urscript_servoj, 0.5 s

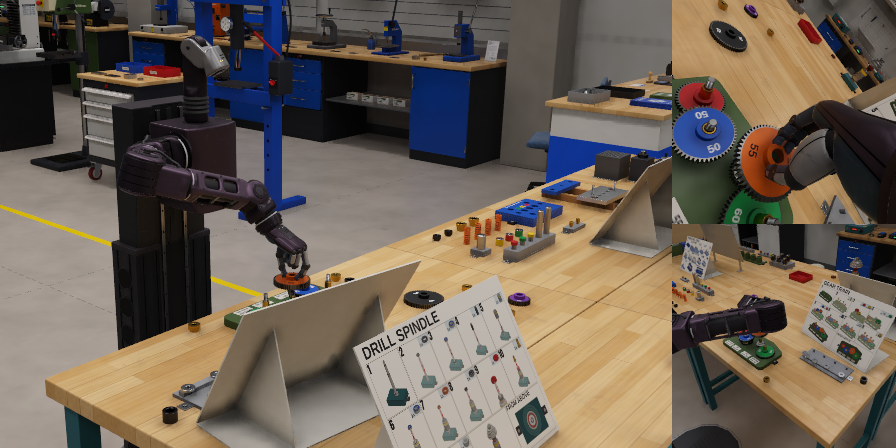R joints 103 46 -115 125 -128 55 -110, 465 -83 980, -1 0 -100, 92 40 -1, 20, tips 12 20 104, 20 54 106, 4 53 105, -8 35 47, -18 35 43. Torso joints 688. Base. Camera 1754 -1464 1671, -62 73 -29, 76 65 2
servoj([1.7968, 0.8100, -2.0022, 2.1878, -2.2264, 0.9548, -1.9151])
rq_move(190)
set_thumb([0.012, 0.020, 0.104])
set_index([0.020, 0.054, 0.106])
set_middle([0.004, 0.053, 0.105])
set_ring([-0.008, 0.035, 0.047])
set_little([-0.018, 0.035, 0.043])
set_torso([0.688])
set_base([0.000, 0.000, 0.0000])

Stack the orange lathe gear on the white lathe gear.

servoj([1.7973, 0.7998, -2.0274, 2.1746, -2.2447, 0.9341, -1.9019])
rq_move(238)
set_thumb([0.015, 0.042, 0.098])
set_index([0.018, 0.041, 0.101])
set_middle([0.004, 0.043, 0.101])
set_ring([-0.008, 0.034, 0.048])
